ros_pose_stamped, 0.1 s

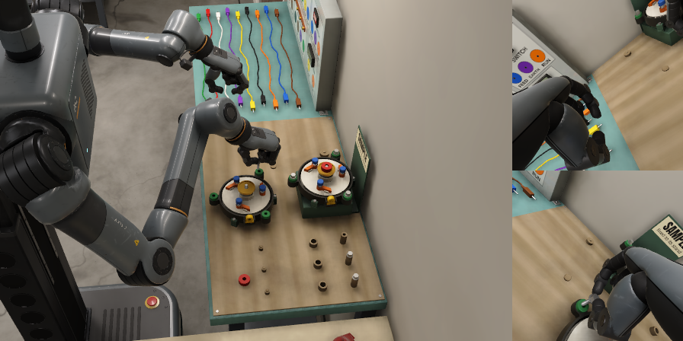R 490 76 78, 0 0 -100, 98 19 0, 0, tips 17 33 107, 25 53 109, 6 45 63, -14 43 56. L 425 300 116, 0 0 -100, -100 -1 0, 9, tips 17 -28 108, 25 -64 109, 6 -44 75, -13 -40 66. Base. Camera 367 -922 1148, 7 67 -74, 99 -10 1
right_pose: {position: {x: 0.4896, y: 0.0764, z: 0.0776}, orientation: {x: 0.638, y: 0.770, z: -0.002, w: 0.001}}
right_gripper: {position: 0.0000}
right_thumb: {thumb_x: 0.0165, thumb_y: 0.0330, thumb_z: 0.1075}
right_index: {index_x: 0.0245, index_y: 0.0534, index_z: 0.1092}
right_middle: {middle_x: 0.0056, middle_y: 0.0450, middle_z: 0.0634}
right_ring: {ring_x: -0.0136, ring_y: 0.0428, ring_z: 0.0562}
left_pose: {position: {x: 0.4249, y: 0.3000, z: 0.1164}, orientation: {x: 0.711, y: -0.703, z: 0.001, w: 0.000}}
left_gripper: {position: 0.0088}
left_thumb: {thumb_x: 0.0174, thumb_y: -0.0284, thumb_z: 0.1076}
left_index: {index_x: 0.0255, index_y: -0.0637, index_z: 0.1085}
left_middle: {middle_x: 0.0056, middle_y: -0.0437, middle_z: 0.0748}
left_ring: {ring_x: -0.0131, ring_y: -0.0399, ring_z: 0.0662}
base: {forward: 0.0000, left: 0.0000, turn_left: 0.000}

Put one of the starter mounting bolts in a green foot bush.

right_pose: {position: {x: 0.4895, y: 0.0763, z: 0.0775}, orientation: {x: 0.638, y: 0.770, z: -0.002, w: 0.001}}
right_gripper: {position: 0.0001}
right_thumb: {thumb_x: 0.0185, thumb_y: 0.0391, thumb_z: 0.1045}
right_index: {index_x: 0.0235, index_y: 0.0459, index_z: 0.1046}
right_middle: {middle_x: 0.0056, middle_y: 0.0445, middle_z: 0.0641}
right_ring: {ring_x: -0.0134, ring_y: 0.0426, ring_z: 0.0564}
left_pose: {position: {x: 0.4248, y: 0.3001, z: 0.1165}, orientation: {x: 0.712, y: -0.702, z: 0.000, w: 0.001}}
left_gripper: {position: 0.0085}
left_thumb: {thumb_x: 0.0175, thumb_y: -0.0284, thumb_z: 0.1076}
left_index: {index_x: 0.0259, index_y: -0.0638, index_z: 0.1085}
left_middle: {middle_x: 0.0056, middle_y: -0.0437, middle_z: 0.0750}
left_ring: {ring_x: -0.0133, ring_y: -0.0402, ring_z: 0.0658}
